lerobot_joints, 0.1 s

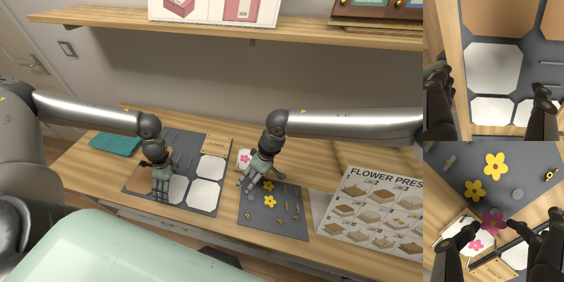R joints 99 14 -117 97 -65 5 23, 502 -54 90, 1 -1 -100, -86 51 -1, 47, tips 0 -33 145, 23 95 135, 0 31 146, -23 94 136. L joints 101 62 -125 131 -67 -13 -22, 360 296 73, 0 0 -100, 100 7 0, 126, tips 0 81 142, 23 -80 143, 0 -80 144, -23 -79 143. Torso joints 766. Base. Head 19 49. Camera 129 27 689, 62 21 -75, 32 -95 0
{"right_j1.pos": 99.0, "right_j2.pos": 14.5, "right_j3.pos": -117.1, "right_j4.pos": 97.3, "right_j5.pos": -64.6, "right_j6.pos": 5.1, "right_j7.pos": 22.8, "right_grip.pos": 37, "right_thumb_x.pos": 0.0, "right_thumb_y.pos": -33.4, "right_thumb_z.pos": 144.8, "right_index_x.pos": 23.0, "right_index_y.pos": 95.3, "right_index_z.pos": 134.6, "right_middle_x.pos": 0.0, "right_middle_y.pos": 31.2, "right_middle_z.pos": 146.4, "right_ring_x.pos": -23.0, "right_ring_y.pos": 94.2, "right_ring_z.pos": 136.2, "left_j1.pos": 100.6, "left_j2.pos": 62.5, "left_j3.pos": -124.9, "left_j4.pos": 130.9, "left_j5.pos": -67.3, "left_j6.pos": -12.7, "left_j7.pos": -21.8, "left_grip.pos": 100, "left_thumb_x.pos": 0.0, "left_thumb_y.pos": 81.4, "left_thumb_z.pos": 141.5, "left_index_x.pos": 23.0, "left_index_y.pos": -79.9, "left_index_z.pos": 143.2, "left_middle_x.pos": 0.0, "left_middle_y.pos": -79.7, "left_middle_z.pos": 143.9, "left_ring_x.pos": -23.0, "left_ring_y.pos": -79.4, "left_ring_z.pos": 143.1, "t1.pos": 765.6, "forward.pos": 0.0, "left.pos": 0.0, "turn_left.pos": 0.0, "pan.pos": 18.8, "tilt.pos": 48.7}

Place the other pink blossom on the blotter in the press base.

{"right_j1.pos": 98.3, "right_j2.pos": 11.6, "right_j3.pos": -118.1, "right_j4.pos": 85.9, "right_j5.pos": -64.5, "right_j6.pos": 9.4, "right_j7.pos": 15.3, "right_grip.pos": 25, "right_thumb_x.pos": 0.0, "right_thumb_y.pos": -30.6, "right_thumb_z.pos": 144.3, "right_index_x.pos": 23.0, "right_index_y.pos": 95.2, "right_index_z.pos": 134.8, "right_middle_x.pos": 0.0, "right_middle_y.pos": 26.8, "right_middle_z.pos": 145.7, "right_ring_x.pos": -23.0, "right_ring_y.pos": 98.5, "right_ring_z.pos": 132.4, "left_j1.pos": 100.7, "left_j2.pos": 62.5, "left_j3.pos": -124.9, "left_j4.pos": 131.0, "left_j5.pos": -67.3, "left_j6.pos": -12.7, "left_j7.pos": -21.8, "left_grip.pos": 100, "left_thumb_x.pos": 0.0, "left_thumb_y.pos": 81.5, "left_thumb_z.pos": 141.2, "left_index_x.pos": 23.0, "left_index_y.pos": -79.8, "left_index_z.pos": 143.3, "left_middle_x.pos": 0.0, "left_middle_y.pos": -79.6, "left_middle_z.pos": 144.0, "left_ring_x.pos": -23.0, "left_ring_y.pos": -79.6, "left_ring_z.pos": 142.9, "t1.pos": 765.7, "forward.pos": 0.1, "left.pos": -0.1, "turn_left.pos": 0.0, "pan.pos": 18.8, "tilt.pos": 48.7}
